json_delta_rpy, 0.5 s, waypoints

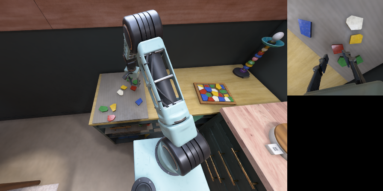R 579 145 898, 10 -5 -99, 43 90 0, 56. Base. Head -6 54. Camera -8 128 1541, 58 -6 -81, -10 -100 0

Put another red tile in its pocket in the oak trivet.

{"arm": {"position": {"x": 2.5, "y": 17.2, "z": -18.6}, "rotation": {"roll": 0.4, "pitch": 0.1, "yaw": 0.1}}, "base": {"forward": 0.0, "left": 0.1, "turn_left": 0.0}, "head": {"pan": -0.1, "tilt": -0.2}}
